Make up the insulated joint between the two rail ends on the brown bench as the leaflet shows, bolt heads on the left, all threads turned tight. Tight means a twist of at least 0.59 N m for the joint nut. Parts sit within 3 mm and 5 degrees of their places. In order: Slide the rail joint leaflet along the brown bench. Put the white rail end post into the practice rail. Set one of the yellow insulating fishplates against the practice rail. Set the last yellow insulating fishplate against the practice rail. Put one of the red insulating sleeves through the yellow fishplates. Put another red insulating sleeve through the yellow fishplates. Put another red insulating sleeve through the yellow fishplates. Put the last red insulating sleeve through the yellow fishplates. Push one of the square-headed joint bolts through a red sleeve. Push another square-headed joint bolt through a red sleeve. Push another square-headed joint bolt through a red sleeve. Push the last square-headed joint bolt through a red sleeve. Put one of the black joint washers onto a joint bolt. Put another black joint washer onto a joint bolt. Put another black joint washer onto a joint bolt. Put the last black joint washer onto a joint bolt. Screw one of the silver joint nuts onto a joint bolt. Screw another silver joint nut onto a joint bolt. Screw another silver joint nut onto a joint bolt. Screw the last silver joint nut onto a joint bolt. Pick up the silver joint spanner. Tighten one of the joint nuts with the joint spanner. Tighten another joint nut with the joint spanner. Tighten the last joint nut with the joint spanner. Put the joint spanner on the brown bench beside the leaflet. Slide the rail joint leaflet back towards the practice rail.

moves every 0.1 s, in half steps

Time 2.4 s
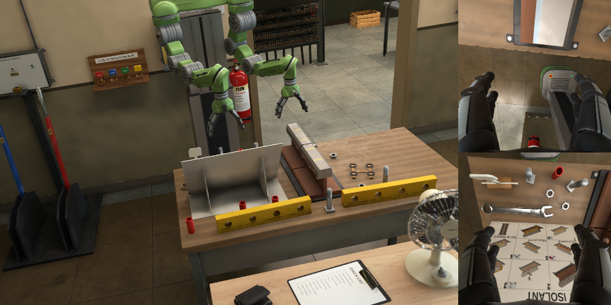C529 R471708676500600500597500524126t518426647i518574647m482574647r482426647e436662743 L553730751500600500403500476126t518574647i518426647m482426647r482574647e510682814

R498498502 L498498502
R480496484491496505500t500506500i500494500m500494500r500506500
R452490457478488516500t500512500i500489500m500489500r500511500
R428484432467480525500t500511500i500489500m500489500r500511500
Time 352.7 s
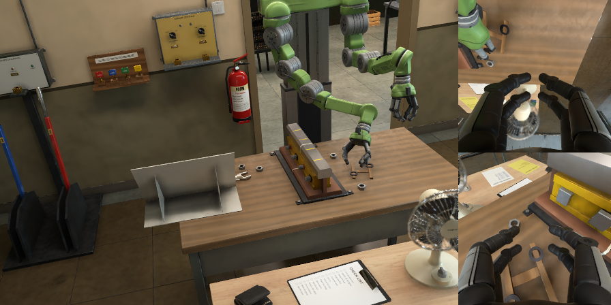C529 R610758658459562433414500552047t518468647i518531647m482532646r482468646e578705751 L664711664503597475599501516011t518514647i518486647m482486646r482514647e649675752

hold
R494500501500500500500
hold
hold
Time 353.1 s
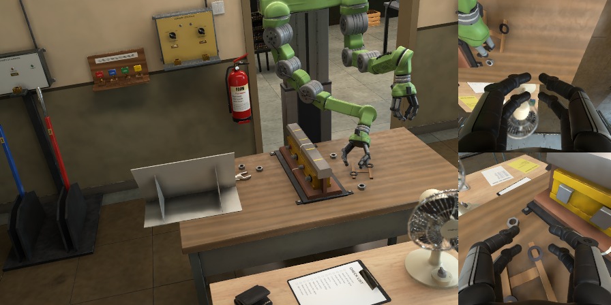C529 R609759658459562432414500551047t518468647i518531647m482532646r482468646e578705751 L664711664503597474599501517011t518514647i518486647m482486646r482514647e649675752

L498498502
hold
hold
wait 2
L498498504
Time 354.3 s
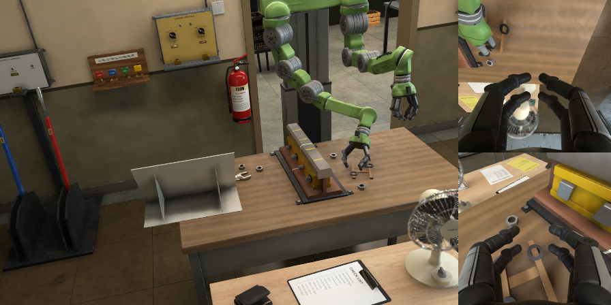C529 R609762658459562433414500552047t518468647i518531647m482532646r482468646e579705750 L664711664503597474599501517011t518514647i518486647m482486646r482514647e649675753

R498532502
R498528502
R498524502
R500512502
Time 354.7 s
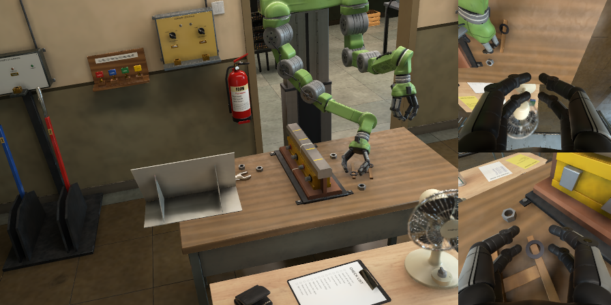C529 R609768658459562433414500552047t518468647i518531647m482532646r482468646e580705749 L664711664503597474599501517011t518514647i518486647m482486646r482514647e649675753

R498504504
hold
R498498502
hold
hold
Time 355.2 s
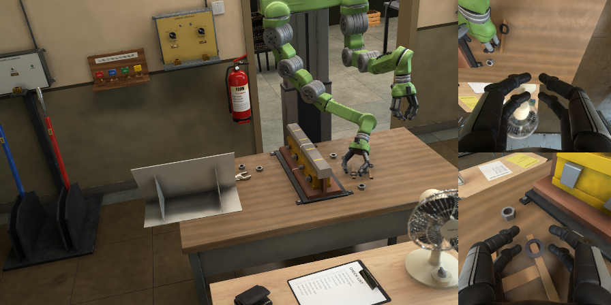C529 R609769658459562433414500552047t518468647i518531647m482532646r482468646e580705749 L664711664503597474599501517011t518514647i518486647m482486646r482514647e649675753

Rm500496501r500504501
hold
Rm500496501r500505501
Rm500495500r500506500
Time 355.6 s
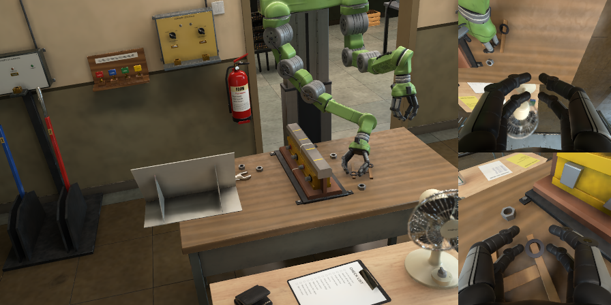C529 R609769658459562433414500552047t518468647i518531647m482528647r482473648e580705749 L664711664503597474599501517011t518514647i518486647m482486646r482514647e649675753

Rm500494500r500506500
Rm500494500r500506499
Rm500494499r500506499
Rm500494499r500506499
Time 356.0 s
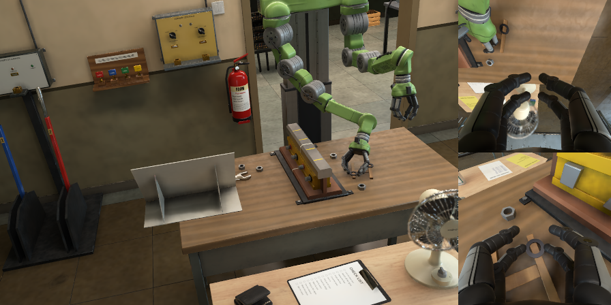C529 R609769658459562433414500552047t518468647i518531647m482523647r482478647e580705749 L664711664503597474599501517011t518514647i518486647m482486646r482514647e649675753

Rm500493499r500507499
hold
Rm500492498r500508498
hold
R498494502 L496500502
R498466502 L486506503500504500500
R494436501500500498500 L472514503500510500500
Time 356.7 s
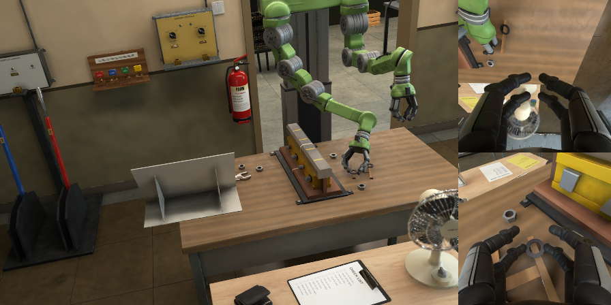C529 R610765658460562433414500551047t518468647i518531647m482523648r482478648e580705750 L663712664503597474599501515011t518514647i518486647m482486646r482514647e649675753

R486410503503500488500 L457524506502516502500
R478400502504502478500 L447530507502522502500
R472396499507504473500 L439534506502528504500
R470402499509506471500e470498501 L437538506501532506500
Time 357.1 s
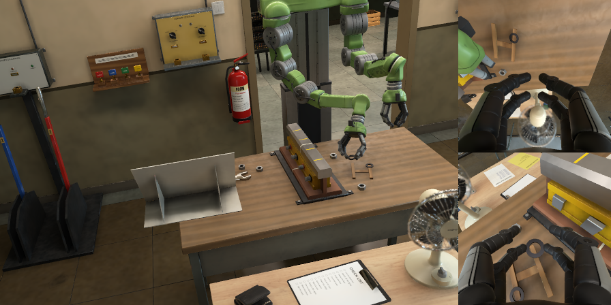C529 R606748658468568435415509552047t518468647i518531647m482523648r482478648e572706754 L653717665498597475600502501011t518514647i518486647m482486646r482514647e646678754

R468408499511508467500e472494497 L437538504501536508500
R462414500512508465500e473490491 L439538504499538508500
R450424499514510465500e469488489 L439538504497540508500
R438438500516510465500 L437540506497542508500
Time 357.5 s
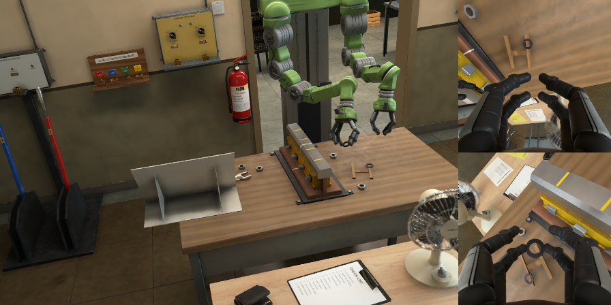C529 R599731658482579442422525557047t518468647i518531647m482523648r482478648e565705753 L641726665487597478596507475011t518514647i518486647m482486646r482514647e644683755

R428454499518512464500 L437538506495544510500
R420468500518512464500 L437538506495546510500
R416482500520512464500 L439538506493546509500
R413490501522512464500 L439538504491546511500
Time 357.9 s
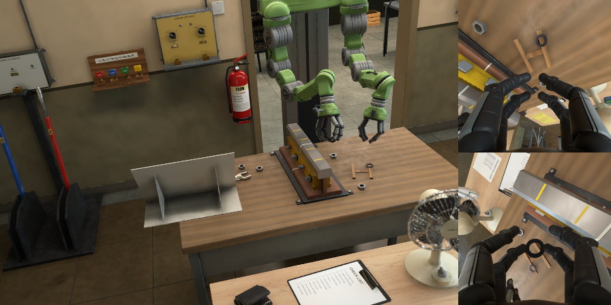C529 R582724658502589454436537568047t518468647i518531647m482523648r482478648e557703752 L626735666473594481580512442011t518514647i518486647m482486646r482514647e642687755

R413496501524514464500 L439538504489544513500
R415498502524514464500 L439538506489544513500
R416500500525514466500 L439538506487542511500
R414500499525512468500 L439540506487542511500
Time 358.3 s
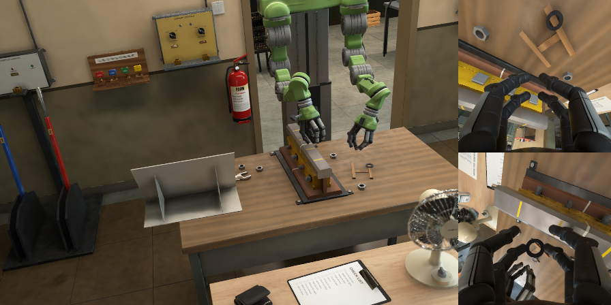C529 R565724658521593469453538580047t518468647i518531647m482523648r482478648e548700748 L613743667460590485558512419011t518514647i518486647m482486646r482514647e641691754

R414502499527512469500 L439540504487540511500
R416508500529514469500 L441538506485538513500
R417520502531514471500 L441538506485534513500
R421534502531512475500 L441538506485530511500
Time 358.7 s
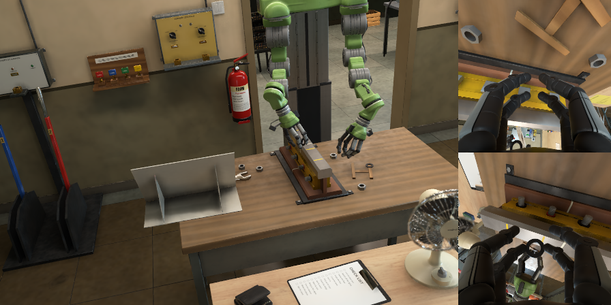C529 R548727659539591485468528590047t518468647i518531647m482523648r482478648e538693742 L600751667449585488534507406011t518514647i518486647m482486646r482514647e638695753

R432552501531512475500 L439538504487528509500
R442568500530512477500 L439538506487524509500
R454582501530510479500 L441534504489518507500
R466592501528510481500 L445528503493512505500
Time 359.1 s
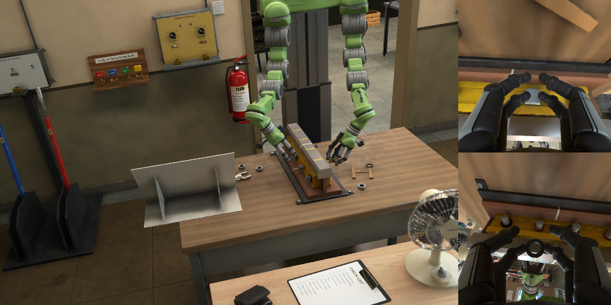C529 R538739659552585500477514596047t518468647i518531647m482523648r482478648e529690733 L589758668444582490519501402011t518514647i518486647m482486646r482514647e635697750

R478602502526510483500 L458518500
R489602505523508488500 L470510499
R517578508513504493500 L478504500
R537548510 L484500500
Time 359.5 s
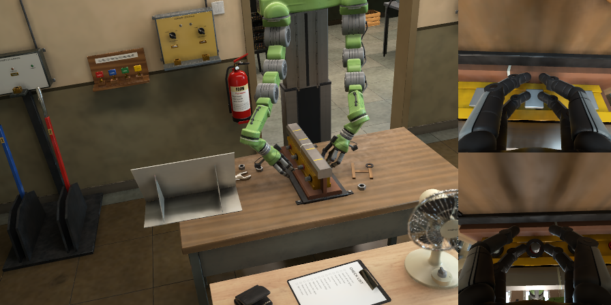C529 R537760659562578511483499599047t518468647i518531647m482523648r482478648e523690723 L581761667443581491517501401011t518514647i518486647m482486646r482513646e632697748

R535522510 L492496501498500502500
hold
hold
Lr500501500
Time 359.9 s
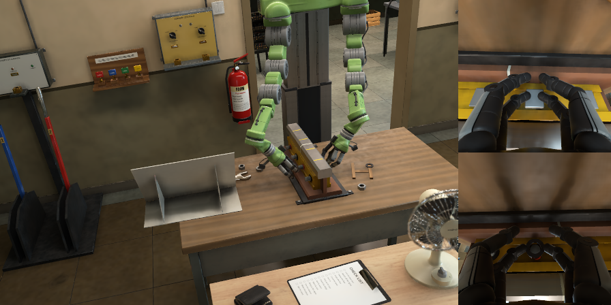C529 R541761660561579510483500599047t518468647i518531647m482523648r482478648e525692725 L581761667442581490517500401011t518514647i518486647m482486646r482514646e632697748

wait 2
L494496501m500500501
Lr500501501
hold
Lm500499501
hold
R502498504
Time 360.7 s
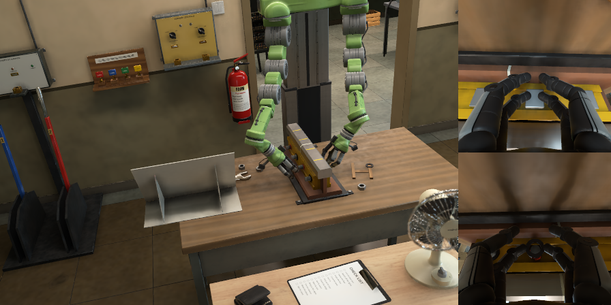C529 R541762660561579510483500599047t518468647i518531647m482523648r482478648e525692725 L581761667442581490517500401011t518514647i518486647m482487646r482514646e632697748

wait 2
Lm500498501
Lr500500501
R504498502
R512496505502498500500
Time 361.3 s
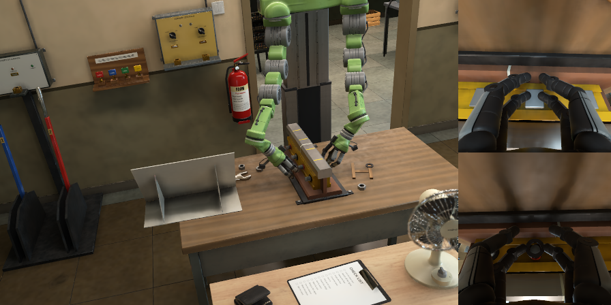C529 R541762660561579510483500599047t518468647i518531647m482523648r482478648e526693725 L581761667442581490517500401011t518514647i518486647m482486647r482514647e632697748

R519496506502496500500
R523496508
R523498508
R521498506 Lr500501501
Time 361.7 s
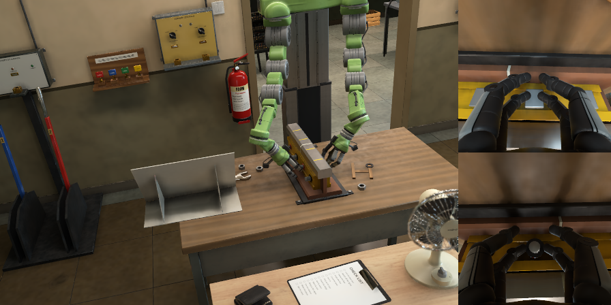C529 R545761661560579512482499598047t518468647i518531647m482522648r482478648e528693726 L581761667442581490517500401011t518514647i518486647m482486647r482513647e632697748

R516498506
hold
Lr500502500
Rr500506498
Rm500492498
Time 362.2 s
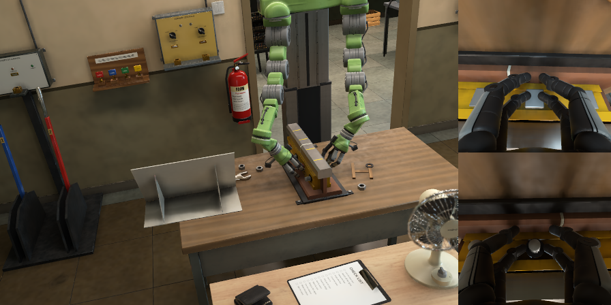C529 R547761661561579512482499598047t518468647i518531647m482522648r482478648e529694727 L581761667442581490517500401011t518514647i518486647m482486647r482514646e632697749

Lm500498501
hold
Rm500496499r500504499 Lm500497501r500501501
Rm500501500r500501500
Rt500499500i500501500r500499500
Rt500498500i500502500m500502500r500498500
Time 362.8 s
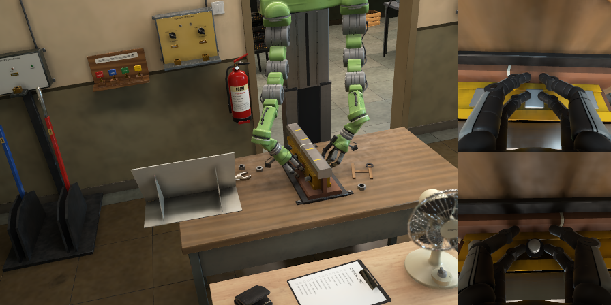C529 R547761662561579512482499598047t518468647i518531647m482523648r482477648e529694727 L581761667442581490517500401011t518514647i518486647m482486646r482514646e632697748

Rt500497500i500503500m500502500r500497500
Rt500496500i500504500m500503500r500497500 Lm500497501
Rt500498500i500503500m500503500r500496500
Rt500501500i500501500r500496500
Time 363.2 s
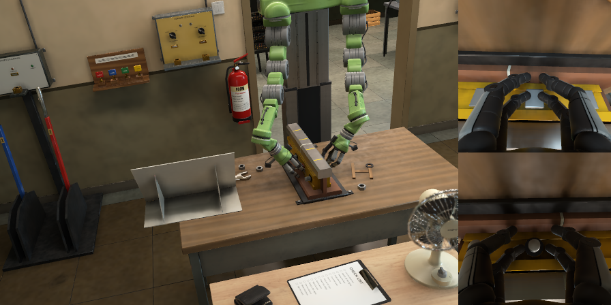C529 R547761662561579512482499598055t518465646i518535646m482527648r482474647e529694727 L581761667442581490517500401011t518514647i518486647m482486646r482514646e632697748

Rt500503500i500498500r500496500
Rt500502500
R494500501497500510500 Lr500502501
R484504500496502524500
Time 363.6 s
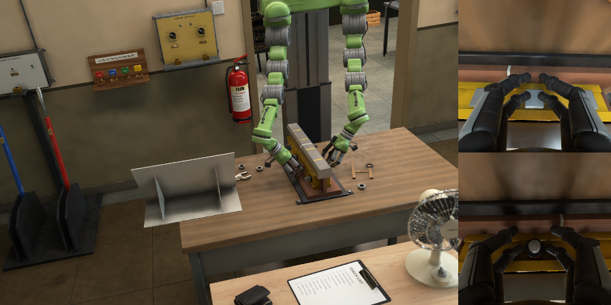C529 R547761661557581511482500598051t518467647i518533647m482527648r482471647e529694727 L581761667442581490517500401011t518514647i518486647m482486646r482514646e632697748

R482504500493504525500m500503499r500498500
R488500501496502516500m500507499r500495499 Lm500497501
Rm500506499r500496499
hold
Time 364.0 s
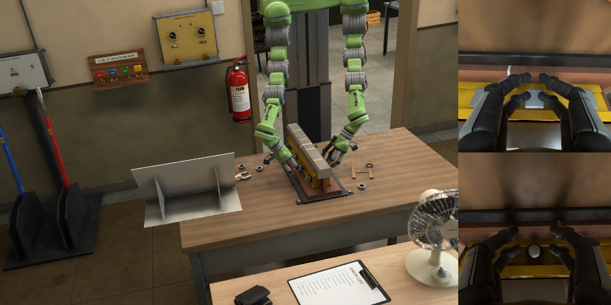C529 R544762661549587509483500599051t518467647i518533647m482533647r482467647e531696730 L581761667442581490517500401011t518514647i518486647m482486646r482514646e632697748

R500500502m500501500
hold
hold
Rt500505500i500495500m500495500r500505500
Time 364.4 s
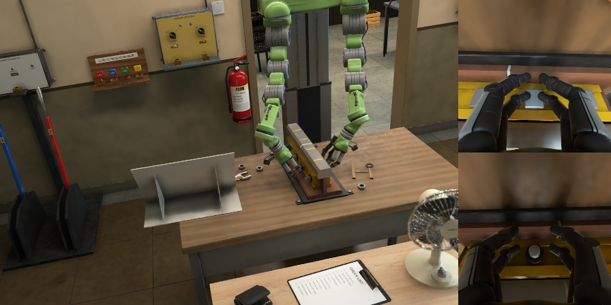C529 R544762661549587509483500599050t518467647i518533647m482533647r482467646e532696730 L581761667442581490517500401011t518514647i518486647m482486646r482514646e632697748

Rt500511500i500489500m500489500r500510500
Rt500512500i500488500m500488500r500512500
Rt500512500i500488500m500488500r500512500
Rt500511500i500488500m500488500r500512500
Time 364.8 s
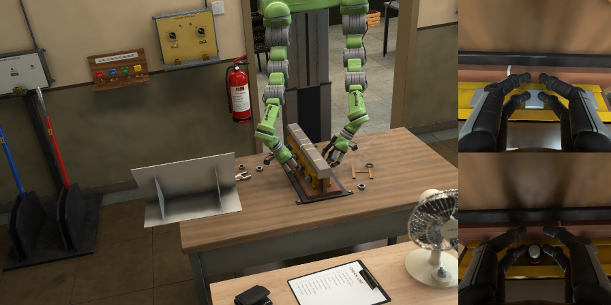C529 R544762661549587509483500599022t518482647i518520647m482520647r482480647e532696730 L581761667442581490517500401011t518514647i518486647m482486646r482514646e632697748

Rt500503499i500496499m500496499r500504499 Lr500503501
Rt500507497i500490496m500489496r500510496
Rt500511495i500484493m500483493r500516493
Rt500513495i500482493m500481492r500519492
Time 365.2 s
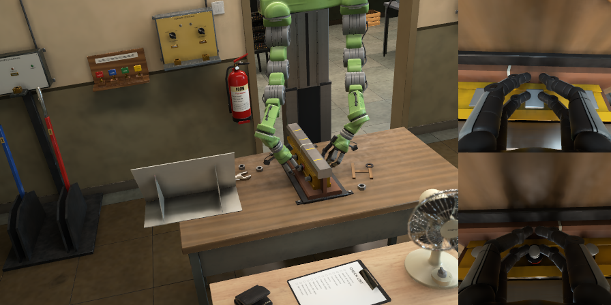C529 R544762661549587509483500599000t518492643i518506642m482513645r482485645e532696730 L581761667442581490517500401011t518514647i518486647m482486646r482514646e632697748

Rt500508497i500488495 Lm500497502
Rt500503499i500495498m500485494r500515494
Rt500497502i500505502m500496499r500505499 Lr500503502
Rt500495502i500507503m500498499r500503499
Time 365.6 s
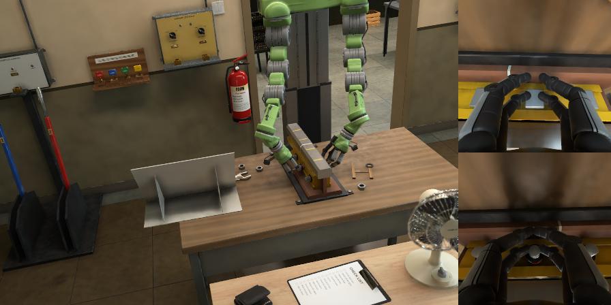C529 R544762661549587509483500599000t518491644i518507643m482514646r482484646e532696730 L581761667442581490517500401011t518514647i518486647m482486647r482514647e632697748

Rm500497499r500504499
Rt500502499i500497499m500491496r500510496
Rt500509497i500488495m500483493r500517493 Lr500503501
Rt500510496i500486494m500481492r500519492
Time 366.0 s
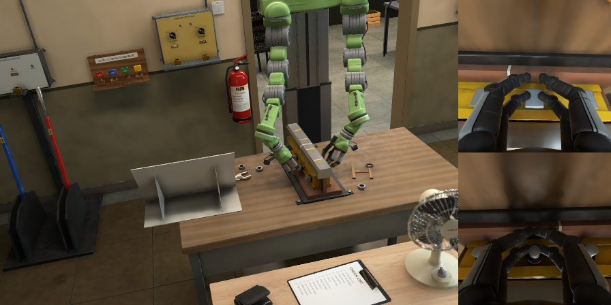C529 R544762661549587509483500599000t518493644i518505643m482513645r482485646e532696730 L581761667442581490517500401011t518514647i518486647m482486647r482514647e632697748

Rt500506497i500491495 Lm500496501
Rt500499500i500499500m500490497r500510497
Rt500494502i500507503m500498500r500503500
Rm500497499r500503499
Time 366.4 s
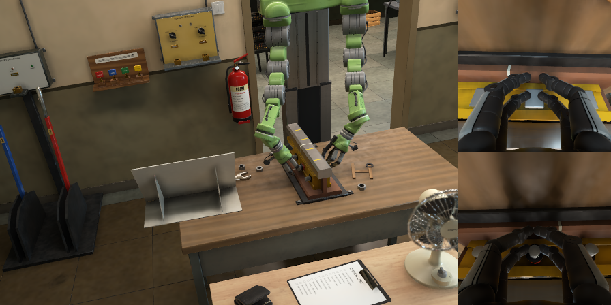C529 R544762661549587509483500599003t518490645i518508644m482514646r482484646e532696730 L581761667442581490517500401011t518514647i518486647m482486647r482514647e632697748

Rt500498501i500503501m500494498r500506498
Rt500506498i500493497m500487495r500513495
Rt500511495i500486493m500481491r500519491
Rt500509496r500519492
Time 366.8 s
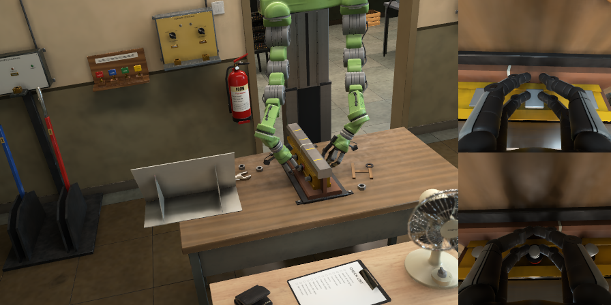C529 R544762661549587509483500599000t518493643i518505642m482513646r482485646e532696730 L581761667442581490517500401011t518514647i518486647m482486647r482514647e632697748

Rt500503499i500495498m500486494r500515494
R502496502t500495502i500506503m500496499r500505499 Lm500497501r500504501
R508496505t500494502i500507503m500498499r500503499
R514496505t500496501i500506502m500497499
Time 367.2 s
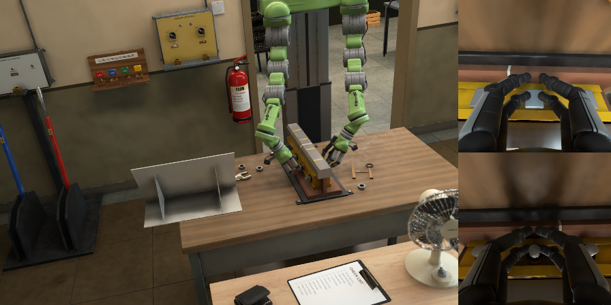C529 R545762661549587509483500599005t518488645i518510645m482514646r482484646e532696730 L581761667442581490517500401011t518514647i518486647m482486646r482514646e632697748

R516498506t500502499i500498499m500491497r500509497
R514498505t500509497i500489495m500484494r500516494 Lm500496501
Rt500510496i500486494m500482492r500519492
Ri500490495
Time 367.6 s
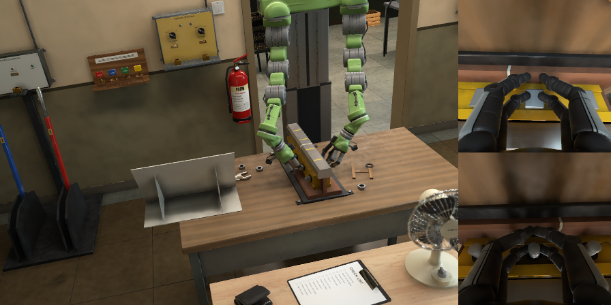C529 R547762662549587509483500599000t518493644i518505643m482513646r482485646e533697731 L581761667442581490517500401011t518514647i518486647m482486646r482514646e632697748

Rt500500499i500499500m500491496r500511496
Rt500494502i500507503m500498499r500504499
L492496501
Rt500498501i500503501m500495498r500506498
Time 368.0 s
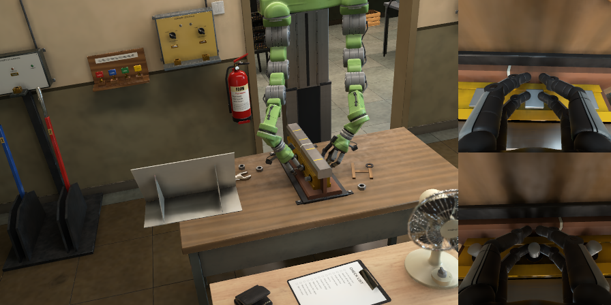C529 R547762662549587509483500599006t518488645i518510645m482514646r482484646e533697731 L581761667442581490517500401011t518514647i518486647m482486646r482514646e632697749

Rt500505498i500493497m500487495r500513495
Rt500511495i500486493m500481492r500519492
Rt500507497i500490495m500484493r500517493 Lr500504502
Rt500494501i500505501m500497498r500505498 Lm500497502
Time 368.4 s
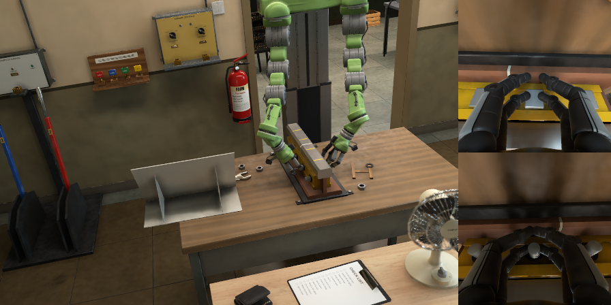C529 R547762662549587509483500599000t518493643i518505642m482513646r482485646e533697731 L581761667442581490517500401011t518514647i518486647m482486646r482514646e632697749

Rt500480503i500521504m500512501r500490500
Rt500477503i500526504m500518501r500484501
R504496502m500519501r500483501
Rr500490501
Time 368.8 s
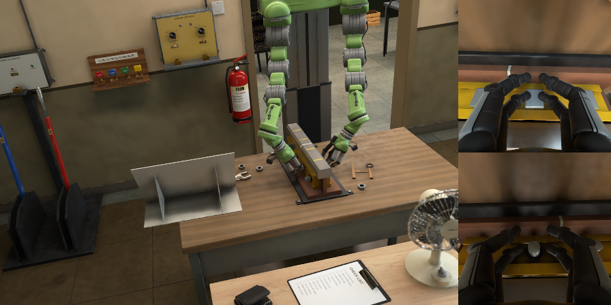C529 R548762662549587509483500599043t518470647i518529646m482530646r482470647e533697731 L581761667442581490517500401011t518514647i518486647m482486647r482514647e632697748

Rm500504500r500497500
hold
R488494501 L500496502
R464480496498500500500 L518492506
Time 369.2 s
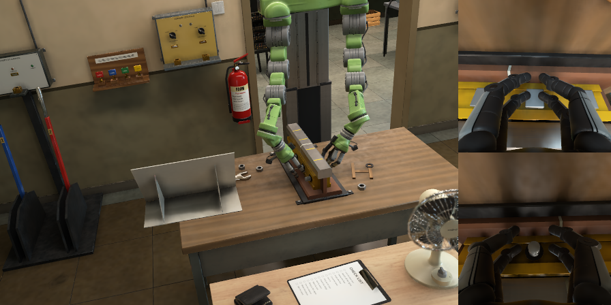C529 R546761661549587509483500599046t518469647i518531646m482532646r482469647e533696731 L581761667442581490516500401011t518514647i518486647m482485648r482515647e632697749

R460452494492498501500 L543488508500498498500
R488414501483494504500 L567484509502494498500m500500499r500499500
R519388508475490508500 L581480510504490496500m500502499r500497499
R535378512471488511500 L589476511507484495500
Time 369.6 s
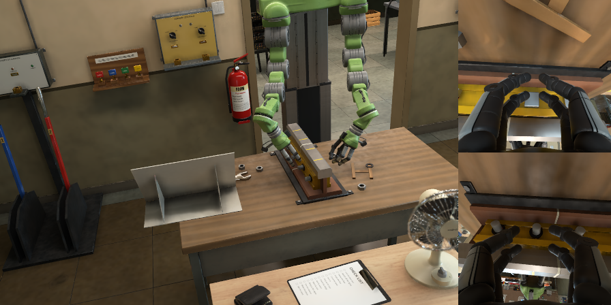C529 R544744661546589499479512597047t518469647i518531646m482532646r482469647e533695736 L595758669444582489522501402011t518514647i518486647m482484647r482515648e636698752

R539382512469486513500 L590476509509478493500m500502499r500498499
R541388510467484513500 L588476507511474491500
R553402509466482515500 L584476506513472491500
R569422511466482519500 L584478506513470491500
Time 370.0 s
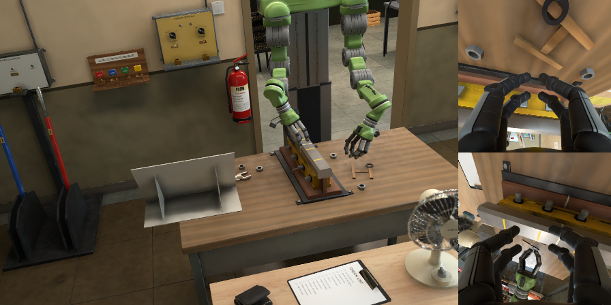C529 R553722662537591481466532588047t518469647i518531646m482532646r482469647e538693744 L613753670451586485540507408011t518514647i518486647m482486646r482514647e642698756

R585444513468482521500 L584478506511466489500
R595464516468482521500 L586476507511464489500
R599482518470482523500 L586476509511462489500
R599494518469482525500 L586476507509460491500
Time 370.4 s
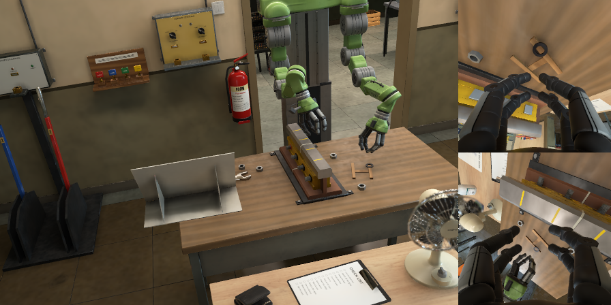C529 R572716664525590464449544574047t518469647i518531646m482532646r482469647e547698752 L631749671462590481563510423011t518514647i518486647m482486646r482514647e645696760

R597498516471482527500 L584478508509460491500
R597500516471482527500 L584476506509460491500
R597500516473482529500 L584476506507458491500
R597500516475484530500 L584476506505456490500
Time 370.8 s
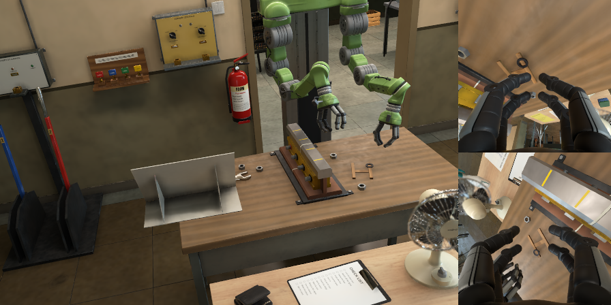C529 R591716667512585449432544558047t518469647i518531646m482532646r482469647e554703757 L648744672474593476583509445011t518514647i518486647m482486646r482514647e649695762

R597500514477484532500 L582478508505458490500
R597502516477484532500 L582476508503458492500
R595510516478484534500 L584478508503460492500
R591524515481486532500 L584478506501460494500
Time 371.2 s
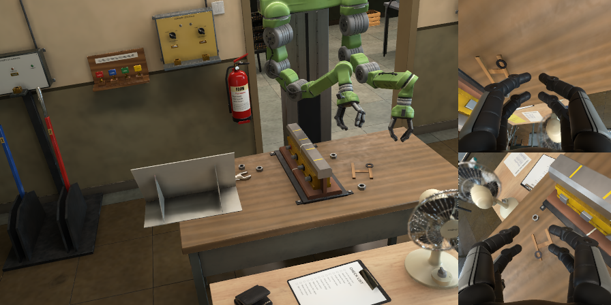C529 R611717669499578437417534544047t518469647i518531646m482532646r482469647e564705758 L666740673486595472596506472011t518514647i518486647m482486646r482514647e651693764

R585542513481486532500 L584476504499462494500
R573562511483486532500 L582476506499462494500
R559580510485484533500 L582476508499464494500
R545596509487482533500 L582476508496468496500
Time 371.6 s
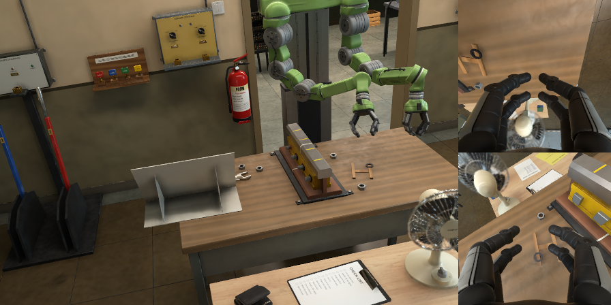C529 R625731671488569428407517532047t518469647i518531646m482532646r482469647e572706760 L684736674497595469600502497011t518514647i518486647m482486646r482514647e655691764

R535608508489480531500 L580476506496470496500
R530616505491480529500 L576476506496474496500
R522610504494484521500 L568480505498480496500
R512592503497490512500 L552486505498486498500
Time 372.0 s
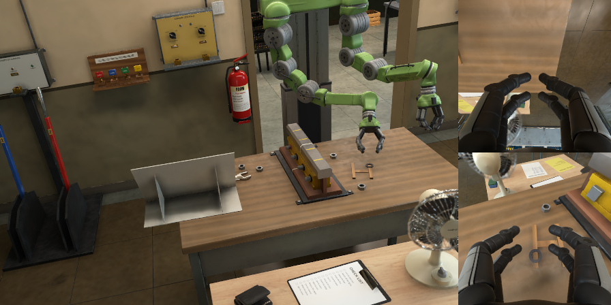C529 R632753671484562423402500520047t518469647i518531646m482532646r482469647e576709761 L699732675504594467599501514011t518514647i518486647m482486646r482514647e660689763

R502564502 L534490503498492498500
R496532502 L514494503
hold
hold
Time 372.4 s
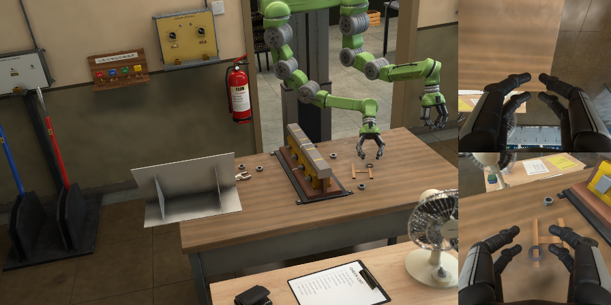C529 R632759671485562423402500519047t518469647i518531646m482532646r482469647e577709761 L703731675505594466599500516011t518514647i518486647m482486646r482514647e662689762

hold
hold
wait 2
R496516502
R496532502
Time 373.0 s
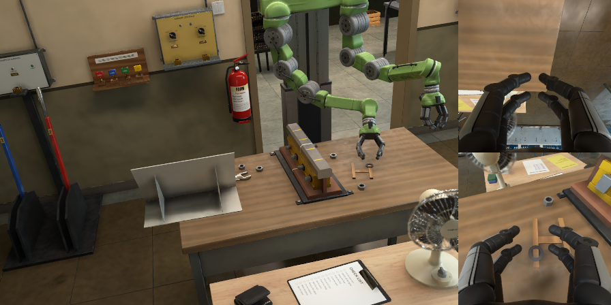C529 R632760671485562423402500519047t518469647i518531646m482532646r482469647e577709761 L703731675506594466599500516011t518514647i518486647m482486646r482514647e662689762

R496538502
R498530502
R498528502
R498524502
